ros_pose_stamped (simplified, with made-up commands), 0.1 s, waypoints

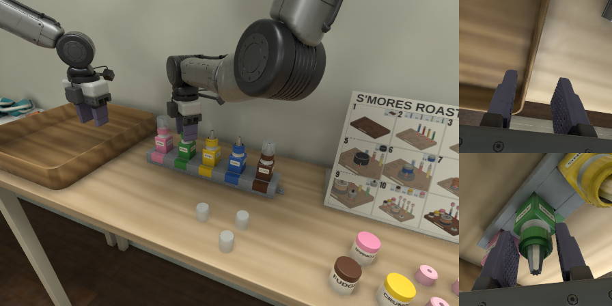R 209 106 112, 0 0 -100, -65 -76 0, 42. L 110 330 149, 0 0 -100, 0 -100 0, 40. Base. Camera -349 -199 422, 82 25 -51, 33 -94 6
right_pose: {position: {x: 0.2086, y: 0.1057, z: 0.1121}, orientation: {x: 0.939, y: -0.344, z: -0.001, w: 0.001}}
right_gripper: {position: 0.0420}
left_pose: {position: {x: 0.1099, y: 0.3304, z: 0.1494}, orientation: {x: 1.000, y: -0.002, z: 0.001, w: 0.000}}
left_gripper: {position: 0.0396}
base: {forward: 0.0000, left: 0.0000, turn_left: 0.000}

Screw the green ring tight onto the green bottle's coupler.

right_pose: {position: {x: 0.2087, y: 0.1057, z: 0.1124}, orientation: {x: 0.995, y: -0.102, z: -0.001, w: 0.001}}
right_gripper: {position: 0.0430}
left_pose: {position: {x: 0.1105, y: 0.3293, z: 0.1494}, orientation: {x: 1.000, y: -0.002, z: 0.001, w: 0.000}}
base: {forward: -0.0001, left: 0.0005, turn_left: -0.001}
